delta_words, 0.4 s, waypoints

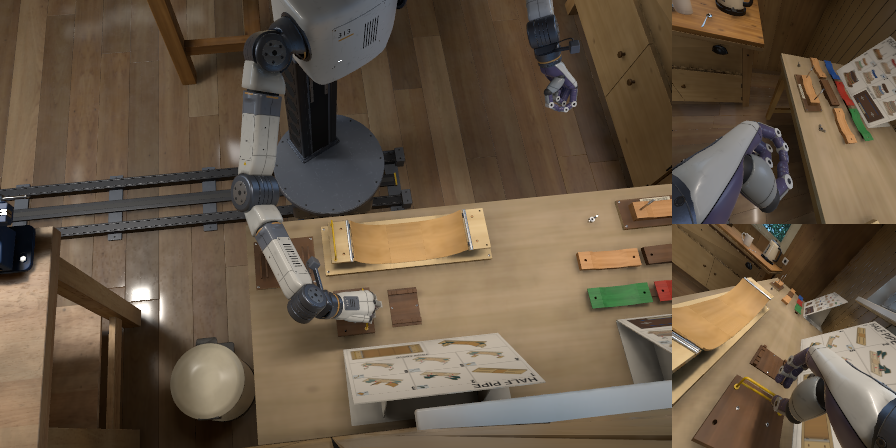R 86 1440 310, 20 98 3, 97 -20 10, 17, tips 15 31 125, 24 63 125, 7 62 125, -10 40 66, -21 39 60. L 612 1327 820, -17 62 -77, -91 -39 -12, 0, tips 17 -41 104, 22 -50 106, 6 -44 63, -10 -43 56, -22 -42 51. Base. Camera 1528, 1 94 35, 100 -1 0

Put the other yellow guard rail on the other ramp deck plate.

R down 3 open 1t500500500i500500500m500499500r500500500l500500500 L right 0 tipright 1t500500499i499500500m500500503r500501502l501500502 B500499500
